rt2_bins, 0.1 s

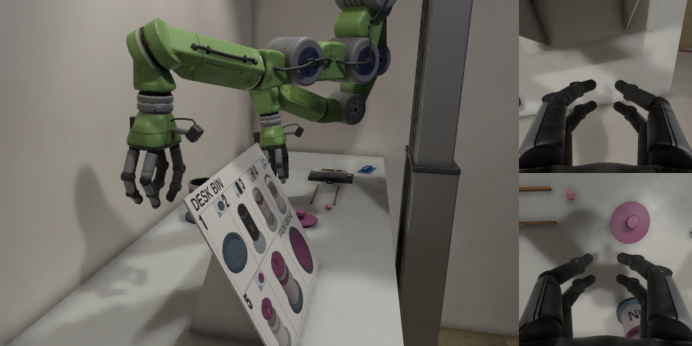R 294 69 111, -17 1 -99, 0 100 1, 33, tips 18 -25 146, 18 25 146, -18 24 147, -18 -24 146. L 417 610 211, 6 -1 -100, 21 98 0, 26, tips 19 21 146, 18 -21 147, -18 -21 147, -18 21 146. Base. Camera 61 1347 465, 21 -94 -26, -97 -22 2

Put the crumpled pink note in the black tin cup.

0 112 120 123 128 134 128 187 128 128 128 128 128 128 128 128 128 128 128 128 128 128 128 128 128 128 202 128 128 128 128 128 128 128 128 128 128 128 128 128 128 128
